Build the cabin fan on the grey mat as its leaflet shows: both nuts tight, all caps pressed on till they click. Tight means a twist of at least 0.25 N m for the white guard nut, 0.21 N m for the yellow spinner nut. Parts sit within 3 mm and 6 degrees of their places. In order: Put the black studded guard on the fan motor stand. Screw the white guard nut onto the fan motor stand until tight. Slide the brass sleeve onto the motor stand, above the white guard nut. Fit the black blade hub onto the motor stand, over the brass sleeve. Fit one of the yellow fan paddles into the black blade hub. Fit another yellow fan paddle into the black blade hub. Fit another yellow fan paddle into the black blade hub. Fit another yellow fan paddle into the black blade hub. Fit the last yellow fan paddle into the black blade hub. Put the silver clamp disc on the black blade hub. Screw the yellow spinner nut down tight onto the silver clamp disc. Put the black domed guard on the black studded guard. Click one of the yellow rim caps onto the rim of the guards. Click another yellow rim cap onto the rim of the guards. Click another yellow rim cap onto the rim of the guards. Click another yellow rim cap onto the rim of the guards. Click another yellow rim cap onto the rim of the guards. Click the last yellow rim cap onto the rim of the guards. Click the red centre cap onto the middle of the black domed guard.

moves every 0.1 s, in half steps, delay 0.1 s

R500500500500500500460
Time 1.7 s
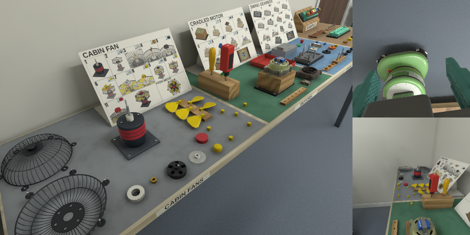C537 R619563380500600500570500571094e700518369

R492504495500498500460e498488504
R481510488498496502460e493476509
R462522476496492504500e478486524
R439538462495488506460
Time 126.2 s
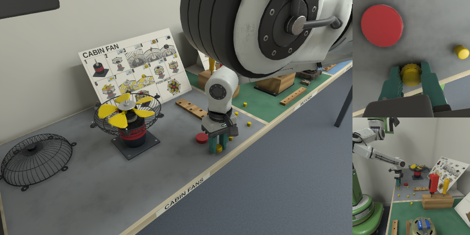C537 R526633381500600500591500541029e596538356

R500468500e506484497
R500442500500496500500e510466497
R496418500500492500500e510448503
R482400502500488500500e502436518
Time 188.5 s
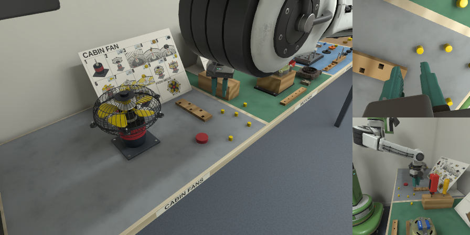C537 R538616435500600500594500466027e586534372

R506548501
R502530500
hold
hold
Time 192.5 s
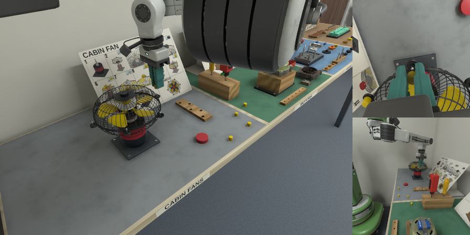C537 R479590416500600500563500422013e558524395

hold
R500500500
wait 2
R500510500
R500520498
R500524498
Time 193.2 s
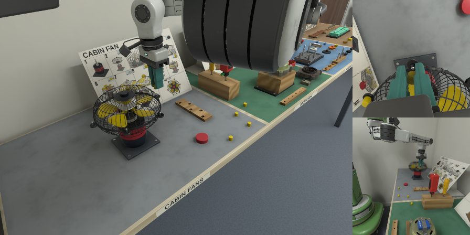C537 R479591416500600500563500422013e558525395

R500520500
R500520500
R500520500
R500518500
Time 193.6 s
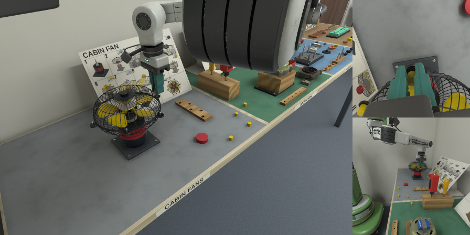C537 R479596415500600500563500422013e558527395

R500514500
R500508500
R500504500
R500500500
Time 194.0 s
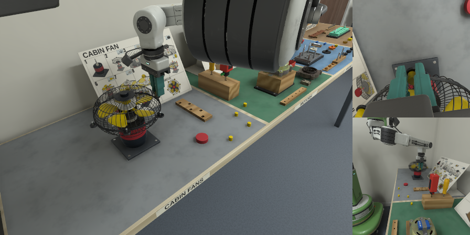C537 R479597415500600500563500422013e558528395

R500496500
hold
R500494500
hold
hold
R500494500500502500511
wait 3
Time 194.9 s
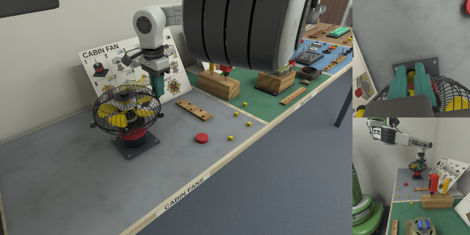C537 R479597415500600500562500422013e558527395

hold
hold
R500494498
R500480498
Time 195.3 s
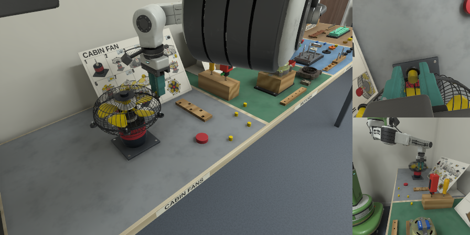C537 R479596415500600500562500422024e558527395

R506468501
R520462504500504500503
R544474506500510500500
R571496511500516500500
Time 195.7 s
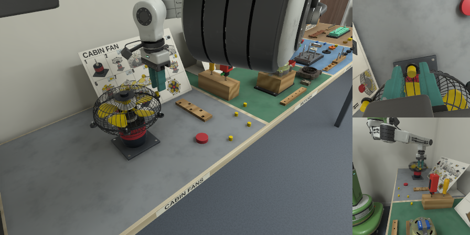C537 R481590416500600500561500421024e562523393

R595516515500518500500e573512453
R607528518500520500500
R613536517500522500500
R613540517500522500500
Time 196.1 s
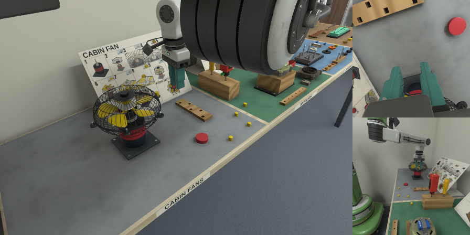C537 R501594419500600500550500413027e577526382

R611540517500522500500
R611540519500522500500
R611542519500524500500
R609544516500522500500e537524447
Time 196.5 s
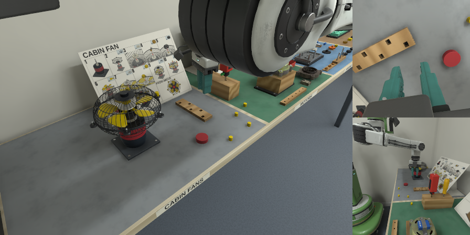C537 R525602423499600500535500406027e589529370

R603550514500522498500e529530452
R597554513500520498500
R573560511500516500500
R543564508500512500500
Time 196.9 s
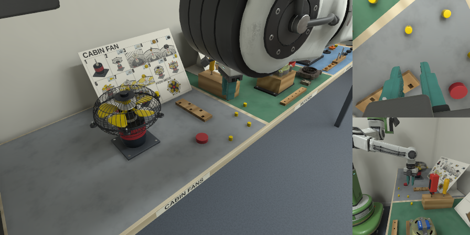C537 R546613426500600500520500402027e593535362

R516558504
R504546500
R500528500
hold
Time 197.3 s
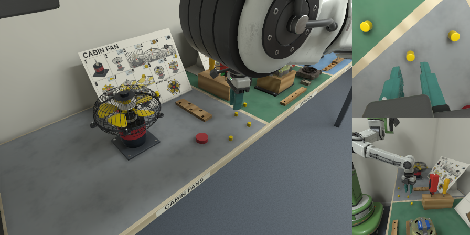C537 R549625427500600500516500401027e592540361

R500502500
hold
R500500500500502500500
hold
hold
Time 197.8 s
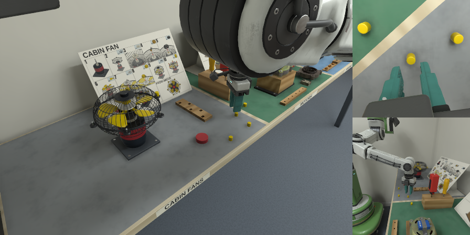C537 R549625427500600500515500401027e592541361

R500514498
R502528498
R502534498
R502528500500500500473
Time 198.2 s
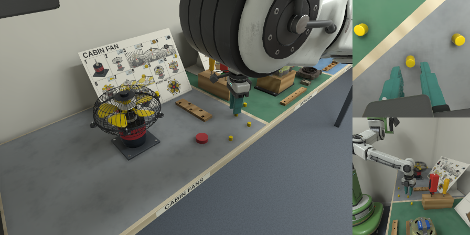C537 R550629427500600500515500401027e591543361

R500520500
hold
hold
hold
